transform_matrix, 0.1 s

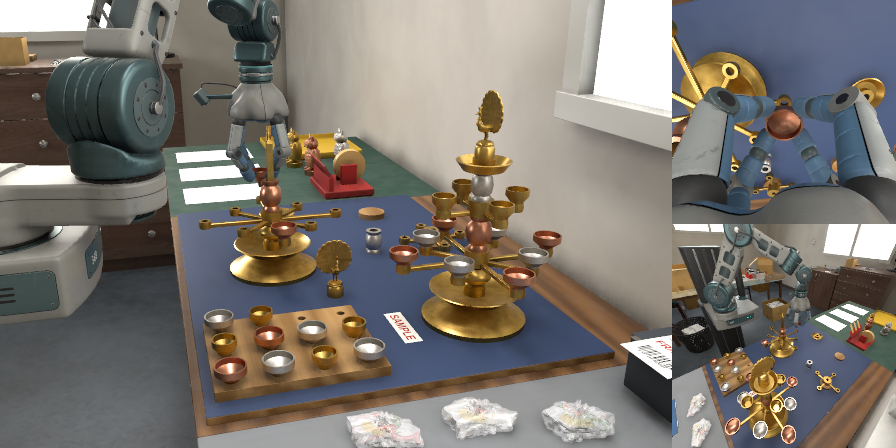R 446 276 161, 0 0 -100, 83 56 0, 32, tips 0 -26 157, 26 0 157, 0 26 157, -26 0 156. Base. Camera 270 -872 460, 25 91 -33, 96 -27 0
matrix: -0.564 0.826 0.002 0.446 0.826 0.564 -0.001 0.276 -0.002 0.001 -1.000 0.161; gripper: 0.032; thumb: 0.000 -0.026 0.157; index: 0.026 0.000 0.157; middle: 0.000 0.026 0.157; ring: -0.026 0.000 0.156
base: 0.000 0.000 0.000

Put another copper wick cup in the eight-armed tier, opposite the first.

matrix: -0.564 0.826 0.002 0.446 0.826 0.564 -0.001 0.276 -0.002 0.001 -1.000 0.145; gripper: 0.018; thumb: 0.000 -0.020 0.155; index: 0.016 -0.001 0.153; middle: 0.000 0.014 0.153; ring: -0.017 -0.001 0.152
